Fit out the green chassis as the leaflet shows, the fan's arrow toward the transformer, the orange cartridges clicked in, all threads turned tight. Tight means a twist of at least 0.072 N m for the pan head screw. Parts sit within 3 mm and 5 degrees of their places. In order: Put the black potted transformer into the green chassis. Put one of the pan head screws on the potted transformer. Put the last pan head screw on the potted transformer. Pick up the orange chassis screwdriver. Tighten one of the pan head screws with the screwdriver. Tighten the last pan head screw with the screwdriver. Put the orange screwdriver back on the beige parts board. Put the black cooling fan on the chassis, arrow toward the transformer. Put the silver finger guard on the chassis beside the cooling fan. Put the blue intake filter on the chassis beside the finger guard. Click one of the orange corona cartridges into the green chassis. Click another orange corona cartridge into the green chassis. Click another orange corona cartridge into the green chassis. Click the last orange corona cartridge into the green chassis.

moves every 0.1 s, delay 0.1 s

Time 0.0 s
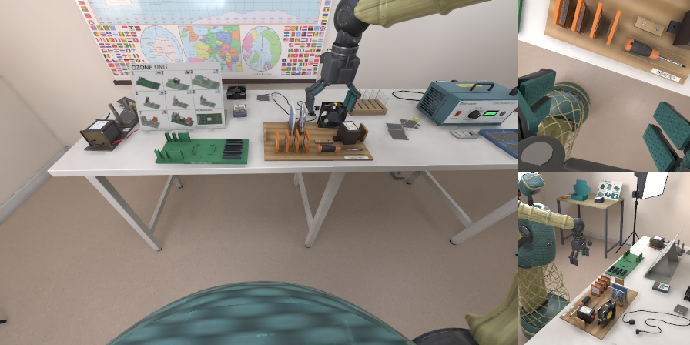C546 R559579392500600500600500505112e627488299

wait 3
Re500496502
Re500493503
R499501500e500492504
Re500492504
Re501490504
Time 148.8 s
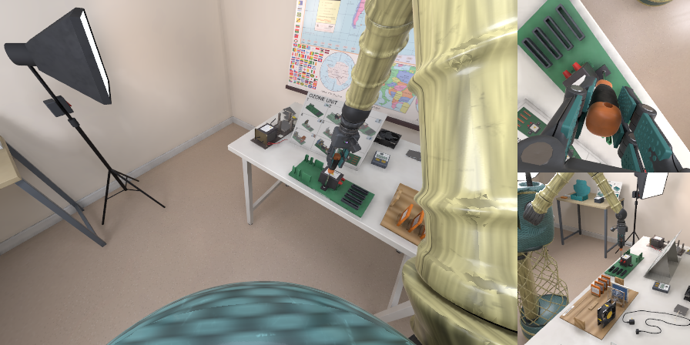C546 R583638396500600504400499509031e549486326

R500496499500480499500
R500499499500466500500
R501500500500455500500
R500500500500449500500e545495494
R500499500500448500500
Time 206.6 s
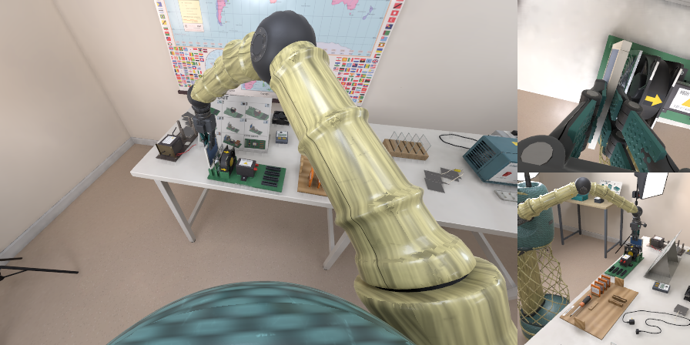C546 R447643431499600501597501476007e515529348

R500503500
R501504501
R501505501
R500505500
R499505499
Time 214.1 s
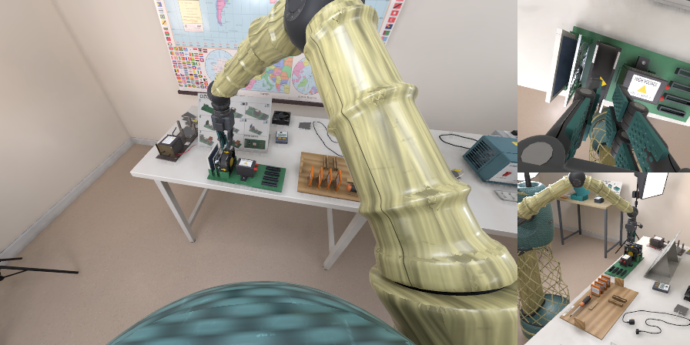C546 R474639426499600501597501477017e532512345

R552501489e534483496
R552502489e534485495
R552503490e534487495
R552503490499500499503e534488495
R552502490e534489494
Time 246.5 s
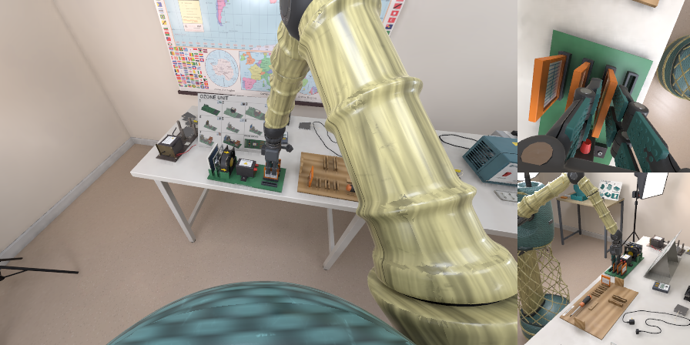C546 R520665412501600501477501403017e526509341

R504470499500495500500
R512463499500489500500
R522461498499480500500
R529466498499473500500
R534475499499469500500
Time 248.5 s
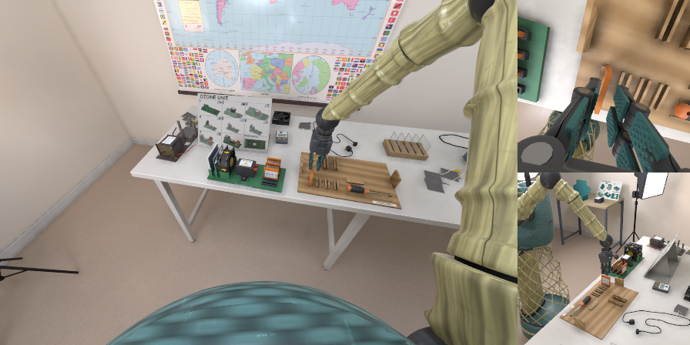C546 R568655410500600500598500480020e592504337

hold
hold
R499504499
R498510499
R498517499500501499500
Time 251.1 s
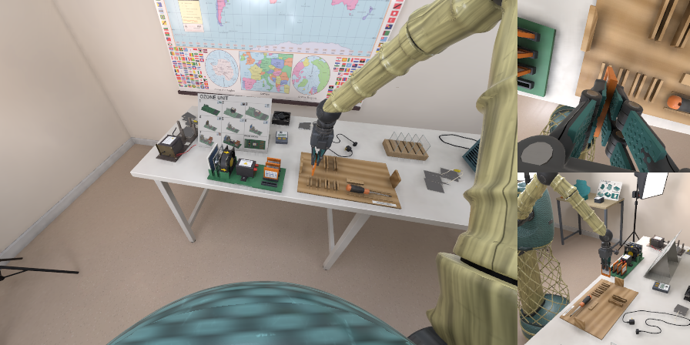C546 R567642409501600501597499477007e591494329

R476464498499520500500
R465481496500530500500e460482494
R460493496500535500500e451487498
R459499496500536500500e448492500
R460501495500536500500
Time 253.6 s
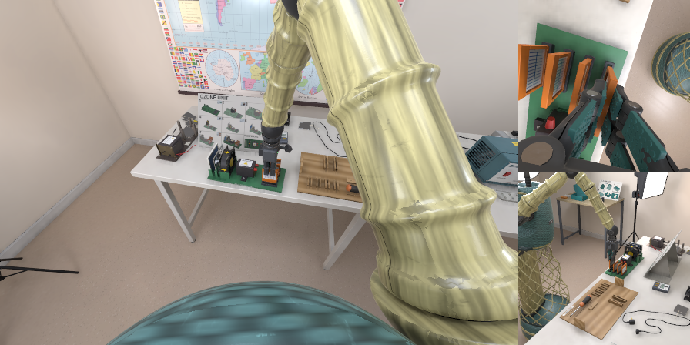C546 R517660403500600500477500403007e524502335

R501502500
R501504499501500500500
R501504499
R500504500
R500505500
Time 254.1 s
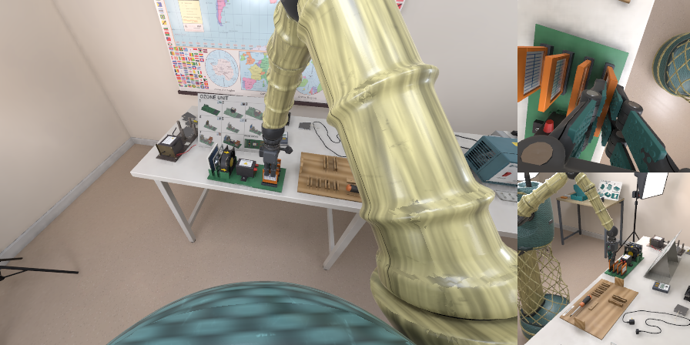C546 R518662403500600501477501403007e524503336

R500505500
R500505500
R500504500
R500505500
R500506500
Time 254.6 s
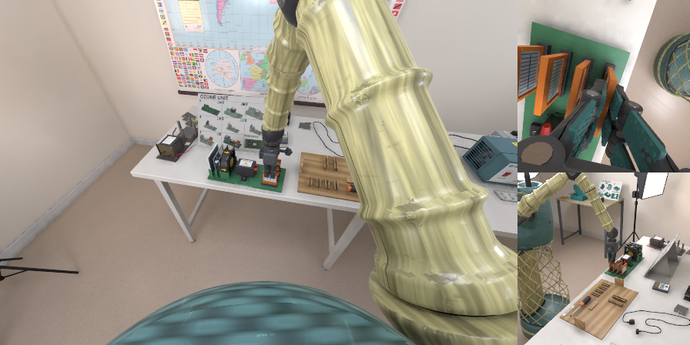C546 R517664403500600501477501403007e524505338

R500507500
R500508500
R500508500
R501509500
R501511500
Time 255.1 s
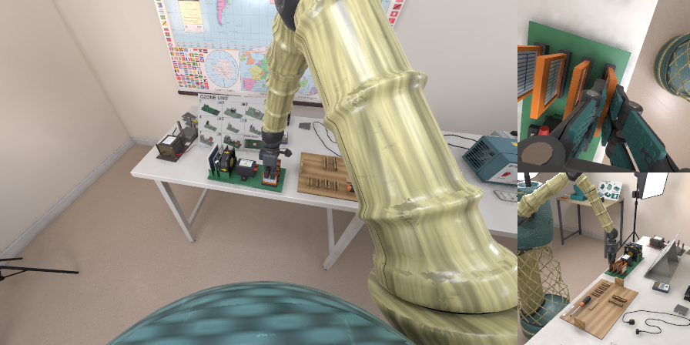C546 R517666404500600501477501403007e524507339

R501512500
R500501501500500500500
R500501500
hold
hold
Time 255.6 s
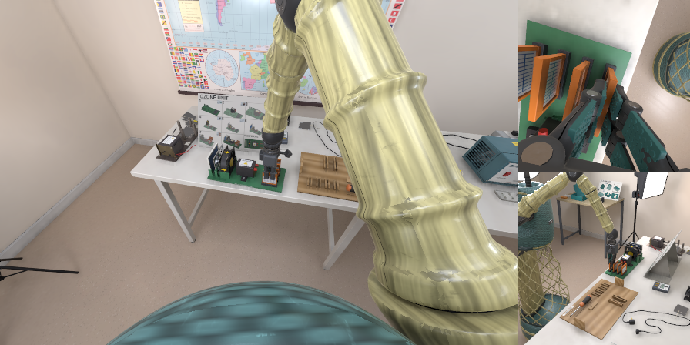C546 R517666403500600500477500403007e524507339

hold
hold
R500500500
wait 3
R500500500500500500510
hold
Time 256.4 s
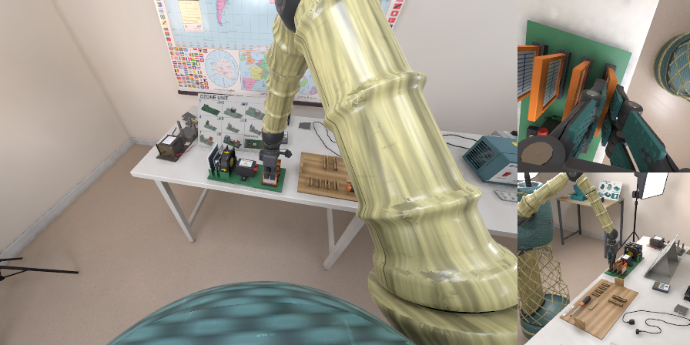C546 R517667403500600501477501403012e524507339

hold
hold
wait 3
R500496500
R500490500500500500505
R500479499
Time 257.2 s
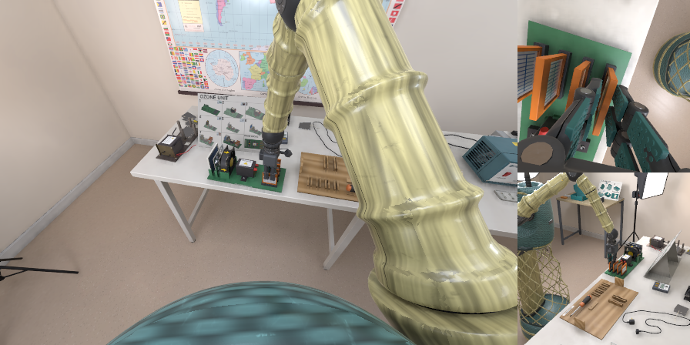C546 R517665403500600501477501403018e524505337

R500466499500500500518
R500454500
R500448499500500500520
R499449500
R499454500499500500512e504476477
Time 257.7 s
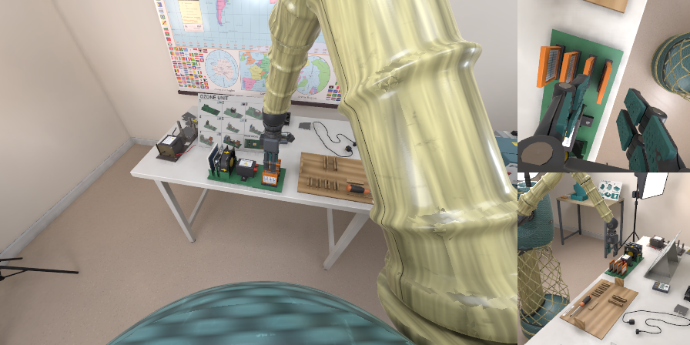C546 R517641403500600501477501403054e524491325

R500464500e504482482
R500477500e502488488
R500488500e501494494
Re500498498
hold
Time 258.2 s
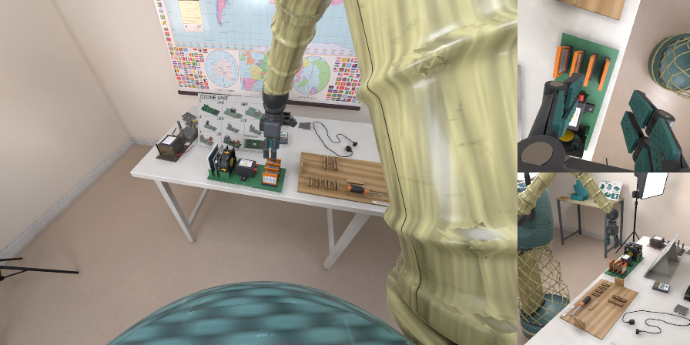C546 R518629403500600501477501403060e526485319

hold
hold
hold
hold
hold
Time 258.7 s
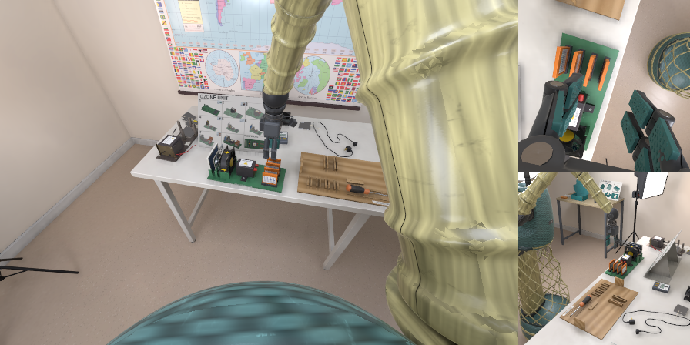C546 R518629403500600500477500403060e525485319

hold
hold
hold
hold
hold
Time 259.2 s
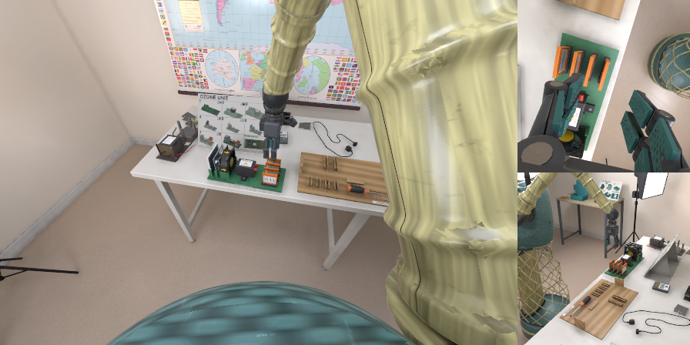C546 R518629403500600500477500403060e525485319

done
